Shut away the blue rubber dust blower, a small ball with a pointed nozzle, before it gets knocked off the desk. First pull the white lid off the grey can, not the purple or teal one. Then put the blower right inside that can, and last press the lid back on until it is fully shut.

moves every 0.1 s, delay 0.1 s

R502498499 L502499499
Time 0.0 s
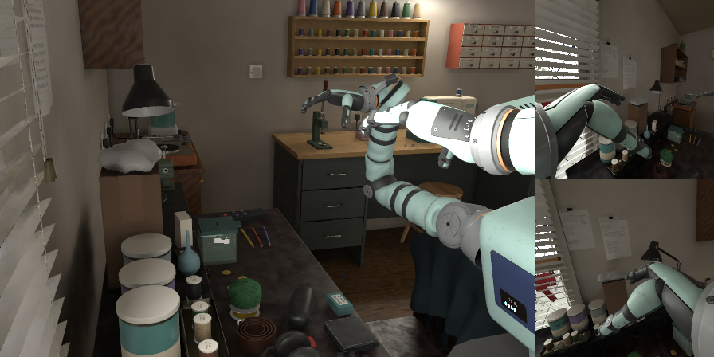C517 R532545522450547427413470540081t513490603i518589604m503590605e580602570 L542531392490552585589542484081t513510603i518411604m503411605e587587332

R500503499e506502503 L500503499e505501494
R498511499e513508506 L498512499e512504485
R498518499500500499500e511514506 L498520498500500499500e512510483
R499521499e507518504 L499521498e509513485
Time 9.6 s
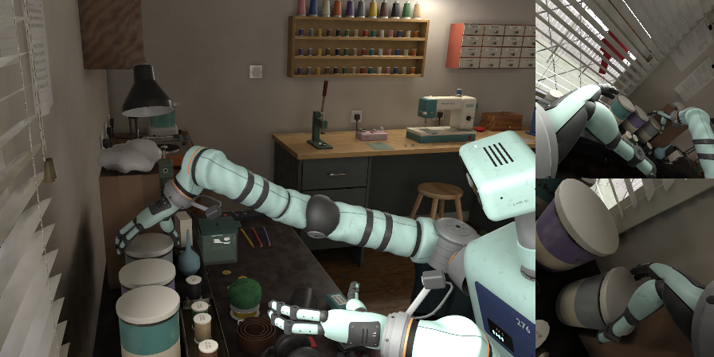C517 R441605470481595525412495452081t513484600i518599598m503595602e530596498 L517588400455500589589500545081t513527593i518394593m503394595e594629322

Rt500504501i500495502m500497501
hold
Rt500505502i500495503m500496502
Rt500506502i500496502m500496502
Rt500507502i500496502m500495501
Rt501508502i500494502m500495501
Rt501509502i500493502m501494501
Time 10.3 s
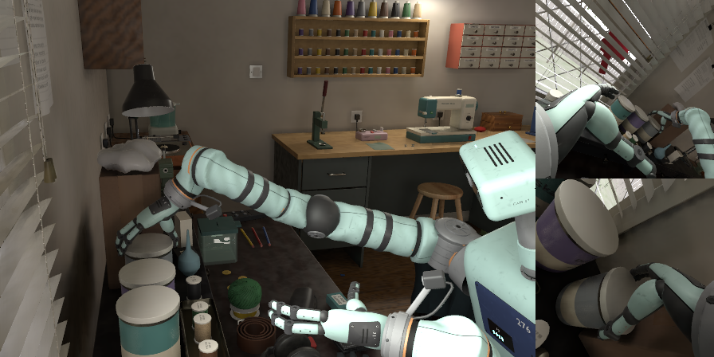C517 R441605470481595525412494452081t512487601i518595601m503593603e530596497 L517588400455500589589500545081t513527593i518394593m503394595e594629322

Rt500509503i500493503m501493502
R504493500500500501500t500510503i500492503 L500505502
R505482500500500503500t500511503i499492503m500492502 L499518505
R507472500499500504500t500515503i499491503 L499529508500499500500
R510466499499500504500t499516503i499490503m500492501 L499537510
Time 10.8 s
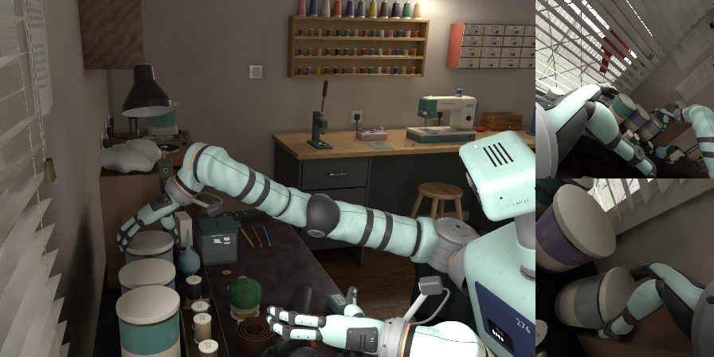C517 R442602470479595525412493452081t513487602i518593601m503592604e531595498 L516592401455500589589500545081t513527593i518394593m503394595e594632323

R517466501500500504500 L499537509
R528470504500500502500t499517503i499488504m501490502 L499529507e506523508
R537479508 L500517505
R545488511500500497500 L501506503
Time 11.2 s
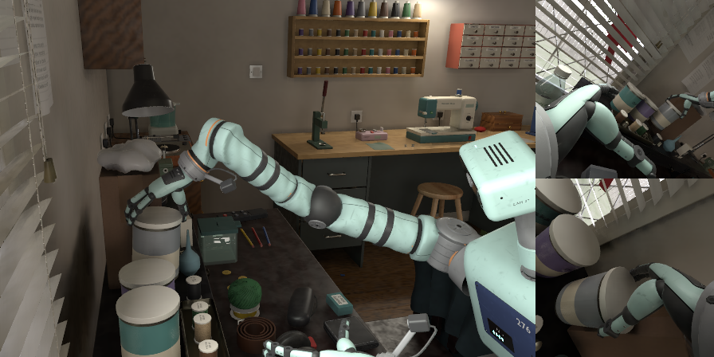C517 R449588471474594524413488452081t513489602i518594601m503593604e532592502 L515608404454500589589500546081t513527593i518394593m503394595e595645327

R549496508500499495500e502509528
R550499500501498495500e504504525
R547501487501497495500
R542503474500496496500
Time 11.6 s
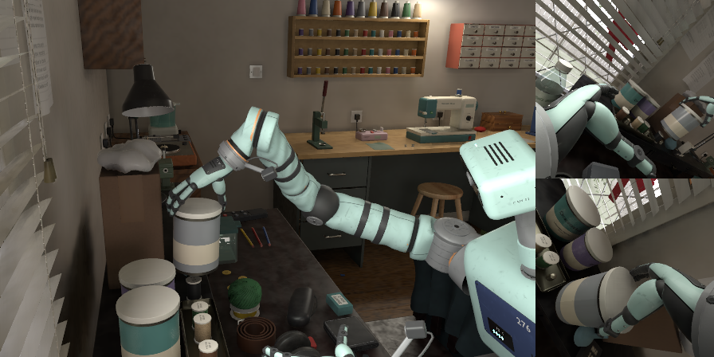C517 R469585473477594524413491451081t514489602i518594601m503593604e533596515 L515610405454500589589500546081t513527593i518394593m503394595e596647327

R537505465500495497500
R532506460500494498500t498516502i499486504
R529507458500494499500
R528507457499494499500
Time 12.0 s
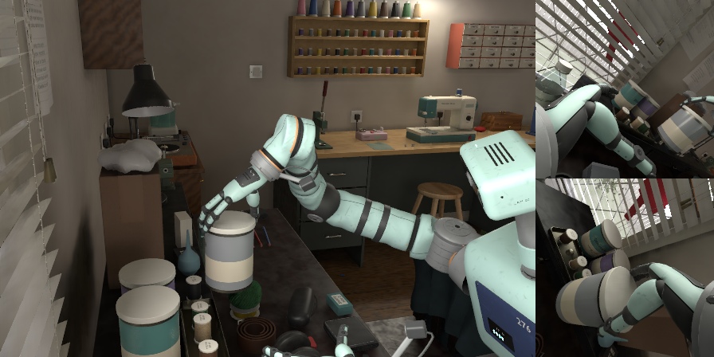C517 R485588459478595523417494445081t514490603i518595601m503594604e533594515 L515610405454500589589500546081t513527593i518394593m503394595e596647327

R528507458499494499500e495501476
R528506458499494499500e495502472
R527506460500494499500t497514502m502488502
R526506463500494500500
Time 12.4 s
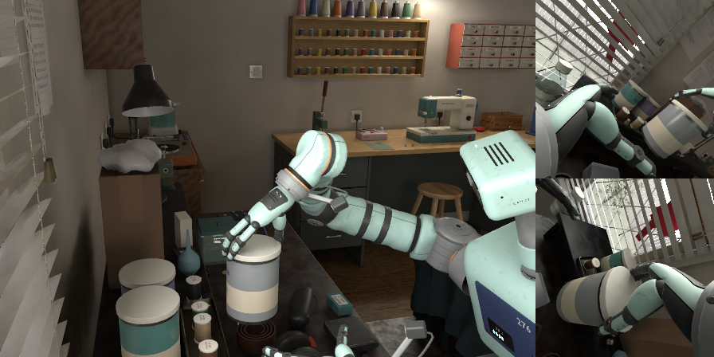C517 R497592440476595521422494438081t514491603i518596601m503594604e532593506 L515610405454500589589499546081t513527593i518394593m503394595e596647327

R522505469499495500500
R516503477499497500500
R510501487500498500500
R505499495
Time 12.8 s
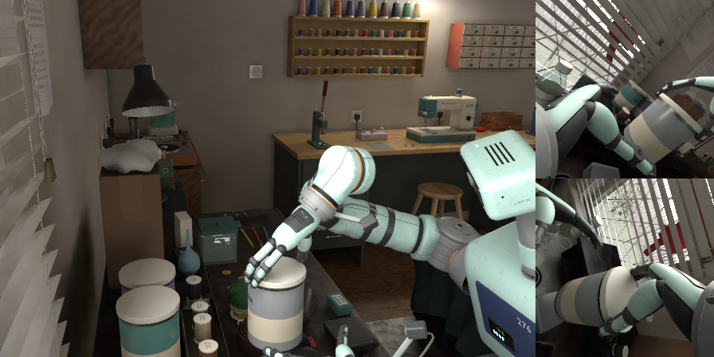C517 R506595426475595520427494432081t513490603i518595601m504594604e531592497 L515610405454500589589499546081t513527593i518394593m503394595e596647327

hold
hold
R501498502499500500500
hold
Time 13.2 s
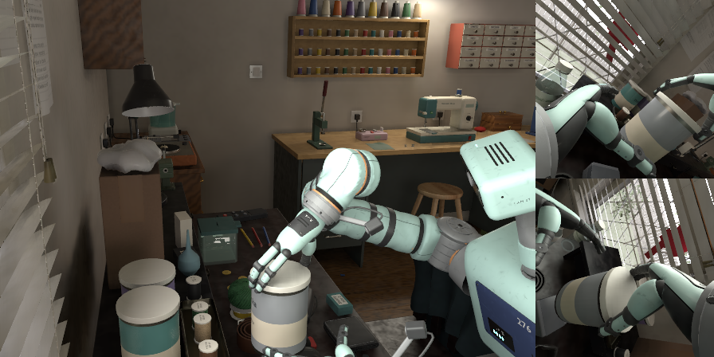C517 R507595425475595519427495432081t513490603i518595601m504594604e532591496 L515610405454500589589499546081t513527593i518394593m503394595e596646327

R501498501 L499498507
L494498516499500501500
Ri498484504m501488501 L490499522
L488499525
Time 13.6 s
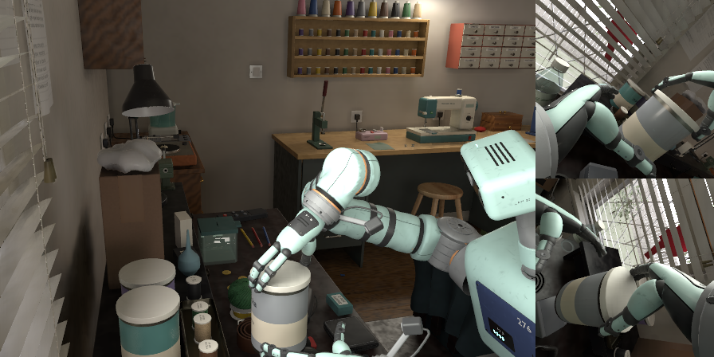C517 R507595425475595519427494432081t513490603i518595601m504594604e531591496 L514610408454500589589500546081t513527593i518394593m503394595e593647330

L489498524
L491498522
L493498519500500501500e487500515
L494499516e490499512
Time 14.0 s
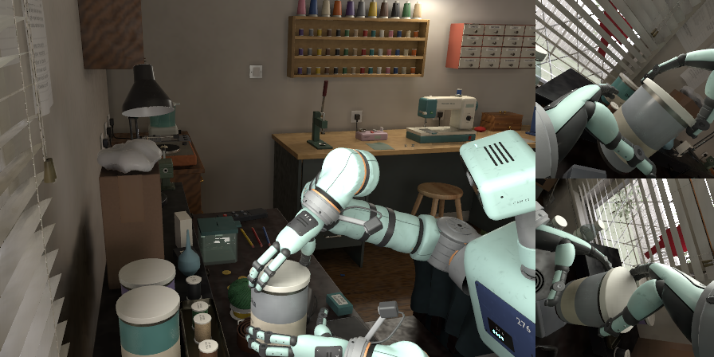C517 R507595425475595519427494432081t513489603i518594601m504594604e531591496 L508610418454500589589501546081t513527593i518394593m503394595e584650339

L496499511e493500510
Le497501505
L501498501
hold
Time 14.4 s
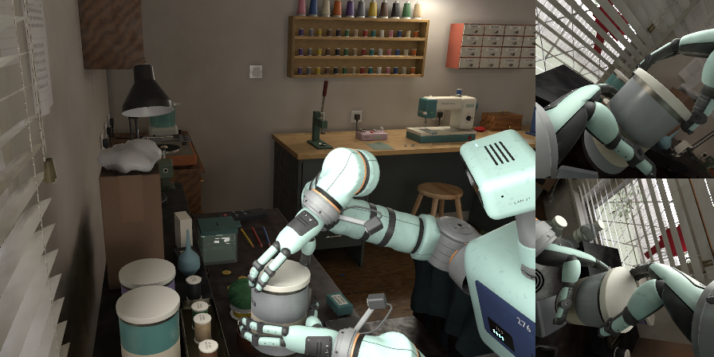C517 R507595425475595519427494432081t513489603i518594601m504594604e532591496 L506610423454500589589501546081t513527593i518394593m503394595e581650343

hold
Rt499515502
hold
Lt500495504i500504504m500505504
hold
Li500506504m500506504
Li500508505m500506504
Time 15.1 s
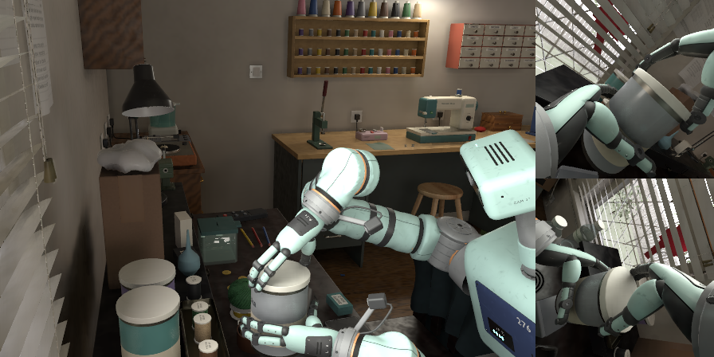C517 R507595425475595519427494432081t513490603i518595601m504594604e531591496 L506610423454500589589501546081t513524596i517397596m503397597e581650343

Li500508505m500506504
Lt500499500m500505503
Lt500497501i500507504m500506503
Lt500496502i500508504m500506503
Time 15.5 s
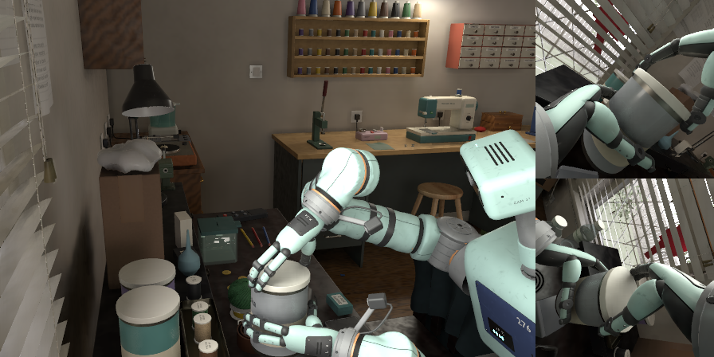C517 R507595425475595519427494432081t513490603i518595601m504594604e531591496 L506610423454500589589501546081t513522597i517405601m503403602e581650343

Lt500496502m500505503
Lt500496502i500502501m500505502
Lt500496502m500505501
Lt500496502m500505500
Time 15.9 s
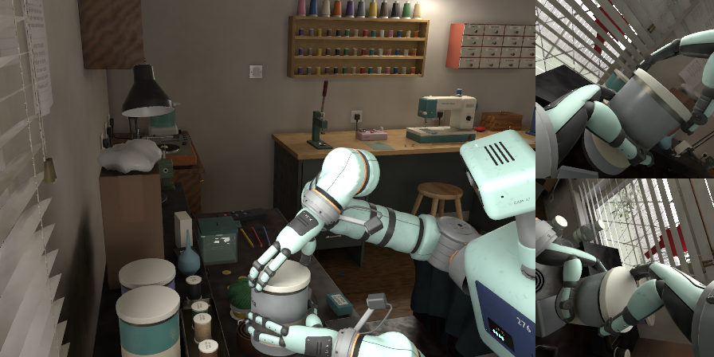C517 R507595425475595519427494432081t513490603i518594601m504594604e531591496 L506610423454500589589501546081t513517599i517410604m503410605e581650343

Lt500497502m500505500
Rt500514502i497484505 Lt500496502m500505500
Lt500495501i500506502m500502500
Lt500482504i500515504m500507501
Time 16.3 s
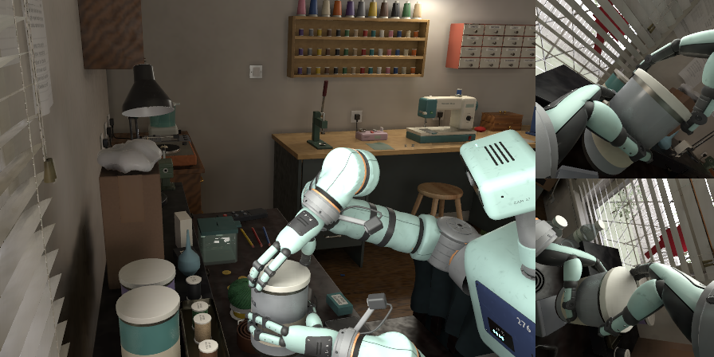C517 R507595425475595519427494432081t513490603i518595601m504594604e532591496 L506610423454500589589501546081t513514601i517409603m503414605e581650343

Lt501470503i500523505m500512501
R501498500500500500500 Lt501467503i500524504m500514501
Lt501465503i500524504m500515500
hold
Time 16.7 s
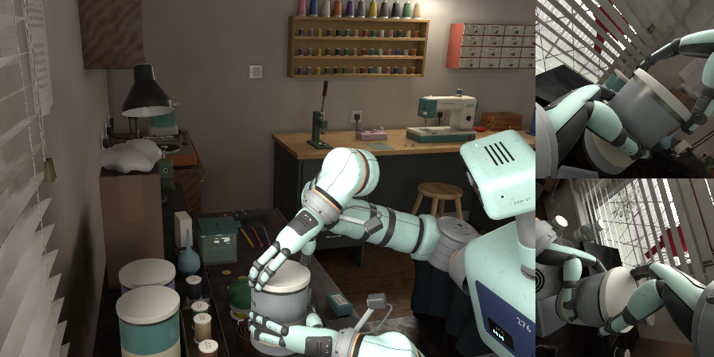C517 R507595425475595519427495432081t513490603i517595601m504594604e532591496 L506610423454500589589501546081t513511602i518412605m503414605e581650343

hold
R501495501 Li499524504
R501491501t499513502i498483505
R502488501
R502487501
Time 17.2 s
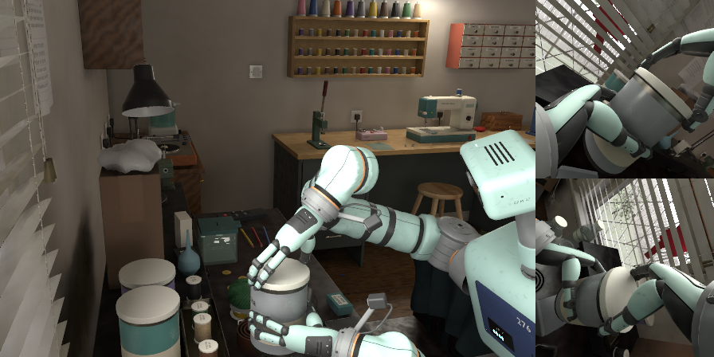C517 R506593425475595519427495431081t514490603i517595601m503594604e532590496 L506610423454500589589501546081t514511603i518411604m503414605e581650343

R501486501
R501485500
R502490500t497514502i499483504
Re498506495 Lt499465502
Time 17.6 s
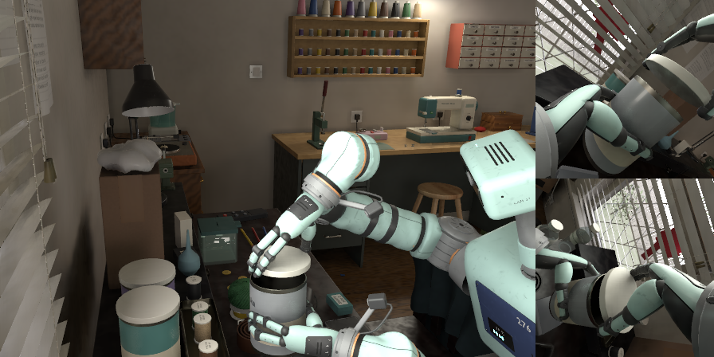C517 R506588425475595519427495432081t514489603i517595601m503594604e533587495 L506610423454500589589501546081t514512603i517411604m503414605e581650343

hold
hold
hold
R502498501
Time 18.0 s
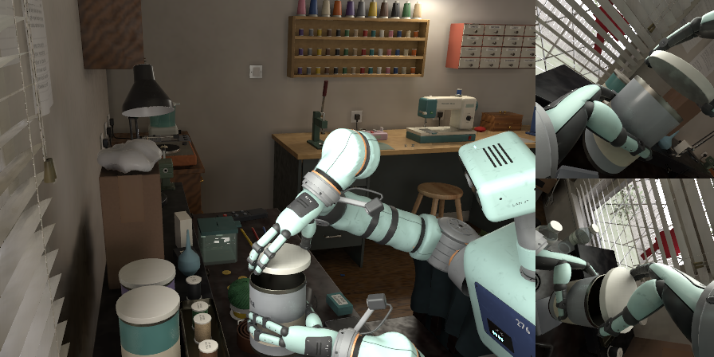C517 R506587425475595519427495432081t513489603i518594601m503594604e533587494 L506610423454500589589501546081t513512603i517411604m503414605e581650343

hold
hold
R500498500
R500498500
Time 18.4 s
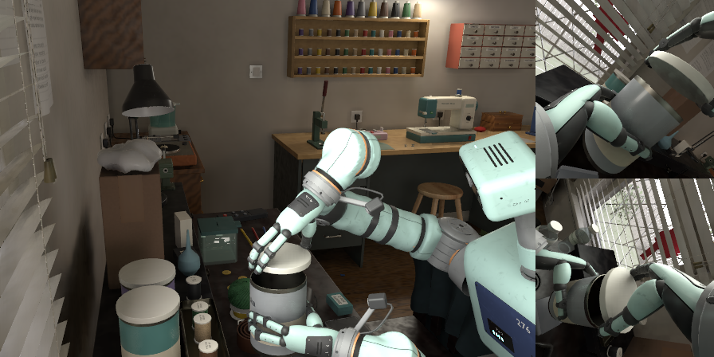C517 R507587425475595519427495432081t513489603i518594601m503594604e533587494 L506610423454500589589501546081t513512603i517411604m503414605e581650343

hold
Lt499466502m501516500
hold
hold
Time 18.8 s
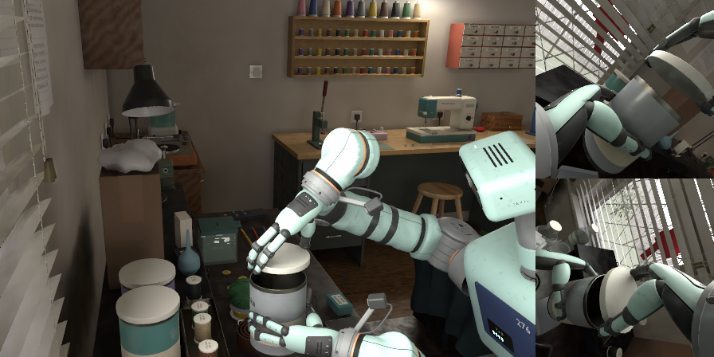C517 R506587425475595519427495432081t513489603i518594601m503594604e533587494 L506610423454500589589501546081t512511603i517411604m503414605e581650343

R488498503
R474497505500502500500
R463497507500503500500
R455497509500504500500
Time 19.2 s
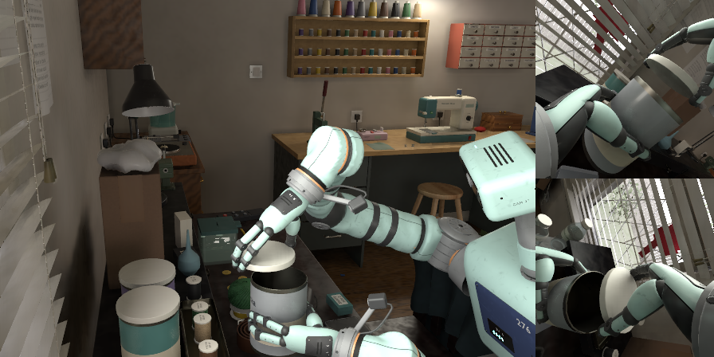C517 R498587426476595519426495433081t513489603i518594601m503594604e532589493 L506610423454500589589501546081t511511603i518411604m503414605e581650343

R451498510500504500500
R451500510500504502500 Lt502467502m501517500
R451503511500505503500t497513502i499484505
R452506512499505503500
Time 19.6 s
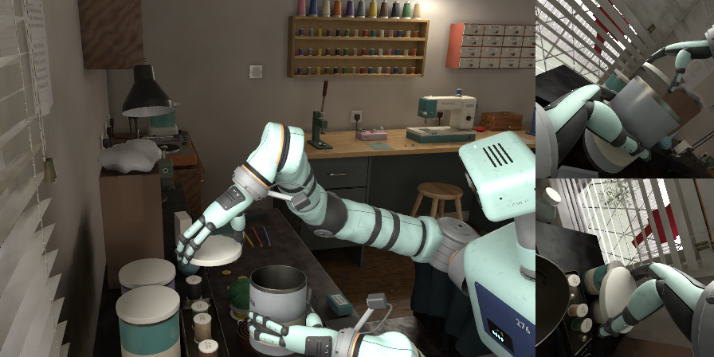C517 R476587430478595521422496438081t513489603i518594601m503594604e532590487 L506610423454500589589501546081t512511603i518411604m504413605e581650343

R455511511499504503500
R459515509499503503500
R472520506500502503500
R486523502500501501500
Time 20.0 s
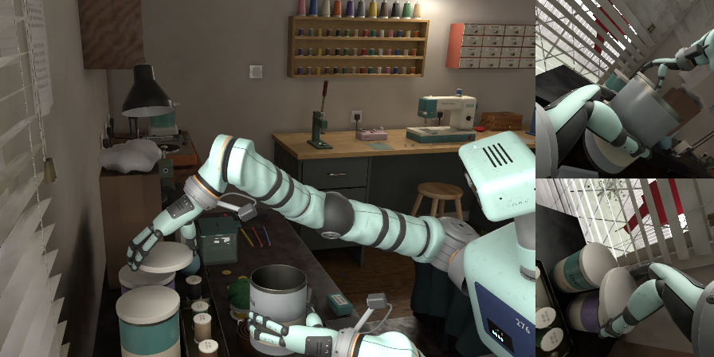C517 R456593434478595522418494443081t512489602i518594601m503594604e535588479 L506610423454500589589501546081t513511603i518411604m504414605e581650343

R494520500501500499500t500513502i498483504
R499514500501500499500
hold
R503501501500500500500
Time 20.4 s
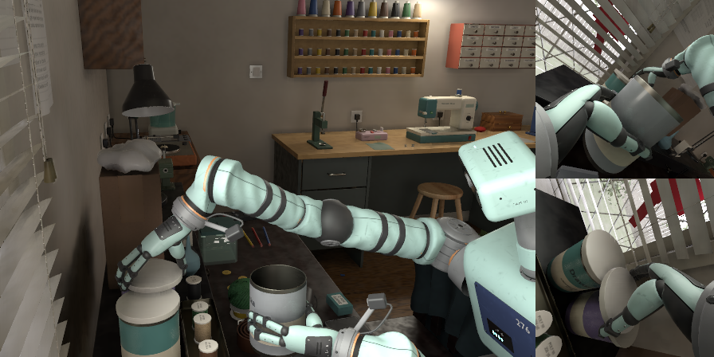C517 R453602434479595523418496443081t512489603i518594601m503594604e534591477 L506610423454500589589501546081t513511603i518411604m504414605e581650343

hold
hold
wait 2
R504499502
R505499502
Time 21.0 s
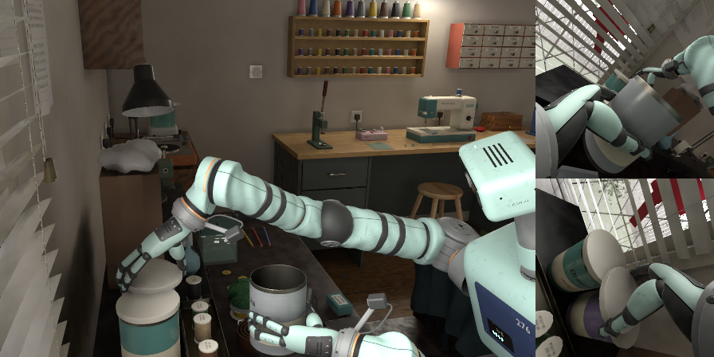C517 R453602434479595523418496443081t513489603i518594601m503594604e534592477 L506610423454500589589501546081t513511603i518411604m504413605e581650343

R504499502
Lt500468502
hold
hold
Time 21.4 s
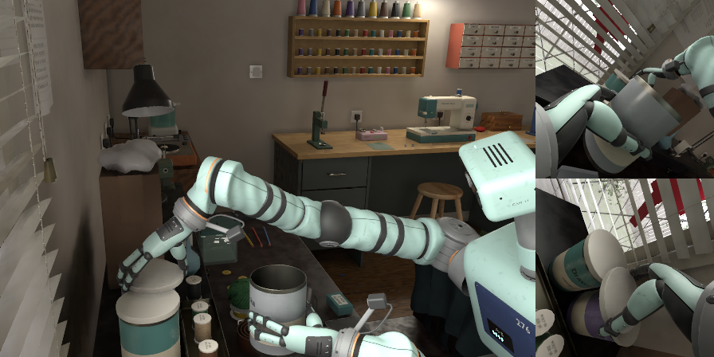C517 R453602434479595523418496443081t513489603i518594601m503594604e534592478 L506610423454500589589501546081t513511603i518411604m504413605e581650343

Rt499506501i499492502m501494501
Rt500501500i500500501m500500501
Rt500499499i500501499m500501499
Rt500498499i500501499m500501499
Rt500497499i500500499m500502498
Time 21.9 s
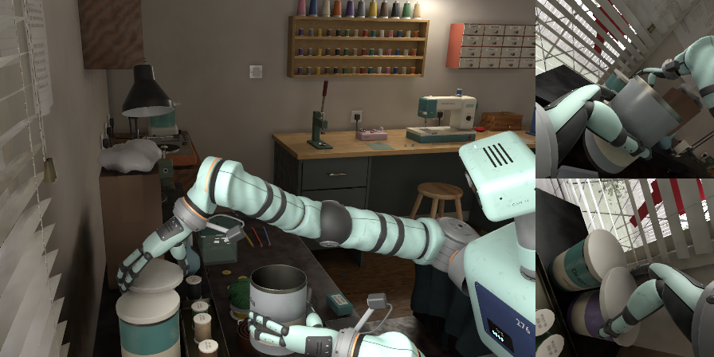C517 R453602434479595523418496443081t513488602i518597600m503595603e534592478 L506610423454500589589501546081t513511603i518411604m504414605e581650343

Rt500497498i500502498m500503498
Rt500491495i500509494m500508494
Rt500488493i500510493m500510493
Ri500507495m500508494
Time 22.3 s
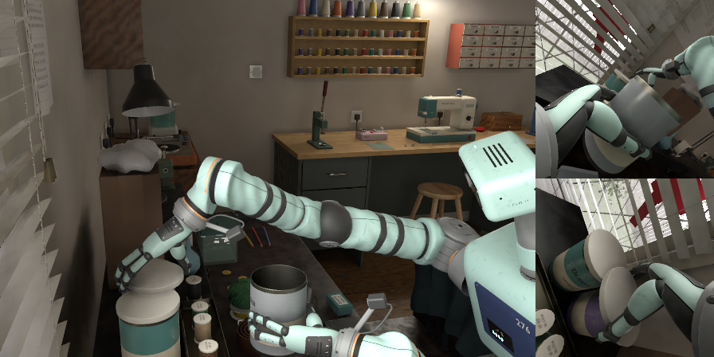C517 R453602434479595523418496443081t513482599i518601596m503600599e534592478 L506610423454500589589501546081t513511603i518411604m504414605e581650343

Rt499494496
Rt500497497
hold
R503493501499500501500t500499499
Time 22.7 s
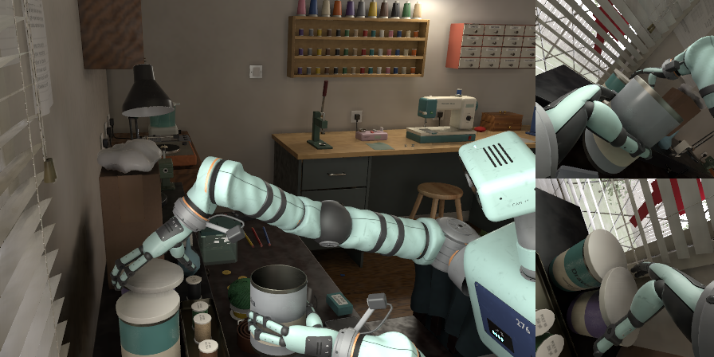C517 R453602434479595523418496443081t513473593i518606593m503607595e534592478 L506610423454500589589501546081t513511603i518411604m504414605e581650343

R503482501498500504500
R504477501498500505500 Lt501470502m500518500
R504478502498500505500
R503484502499500504500
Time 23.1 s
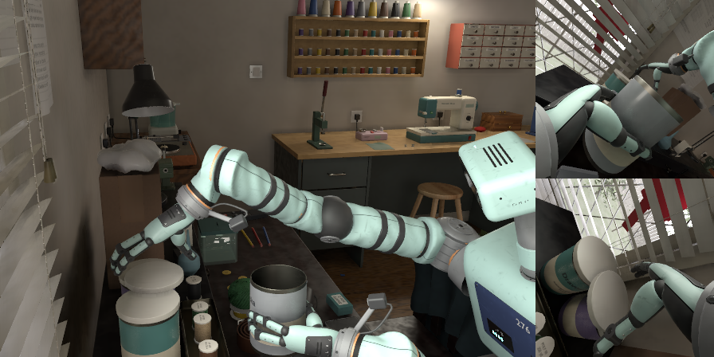C517 R454595434474594520418490443081t513473593i518606593m503607595e534590479 L506610423454500589589501546081t513511603i518411604m504414605e581650343

hold
hold
hold
R508499513498503499500t500505504i500496504m500494505
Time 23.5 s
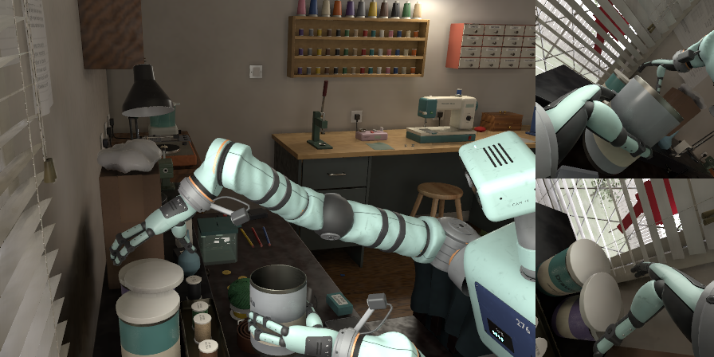C517 R453592434472594520419488443081t513473593i518606593m503607595e534589479 L506610423454500589589501546081t514511603i517411604m503414605e581650343

R514499527497506498500t500511507i500490507m500488508
R517500539495508498500t500512507i500489508m500487508e490515542
R519501547494510497500i500487508m500486507 Lt498470502
R519502551494511496500i500488507m500487504
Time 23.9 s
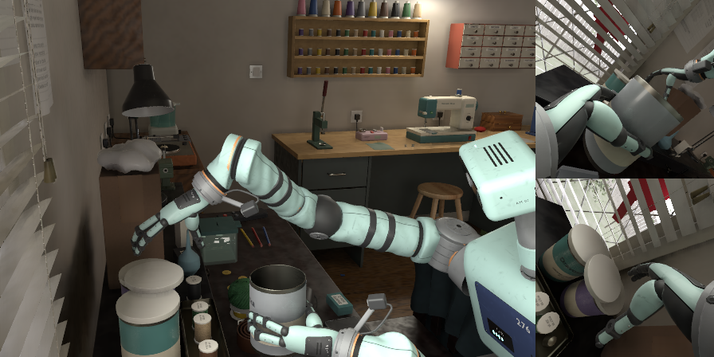C517 R459592446475595517413486452081t513482599i518597600m503595602e531594492 L506610423454500589589501546081t514511603i517411604m503414606e581650343

R516503552494512496500t500503501i500486504m500488502
R511503552493513497500t500503502i500487502m500489500
R507504553493514497500t500505503i500489501m500488500
R503506554493514497500t500507503i500489500m500488500
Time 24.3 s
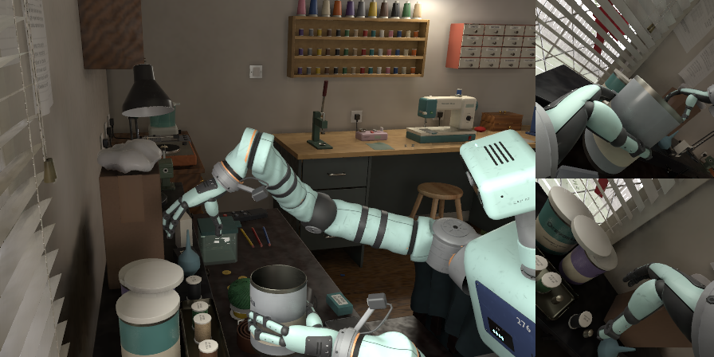C517 R464595469482598511406486470081t513487602i518580605m503581605e531600513 L506610423454500589589501546081t513511603i517411604m503414606e581650343

R498507554493514498500t500512502i500488500m500488500
R494507550493514499500t500511501i500490500m500488500
R493507544493513499500t500510500i500489500m500489500
R494506533495510500500t500511500i500495500m500495500
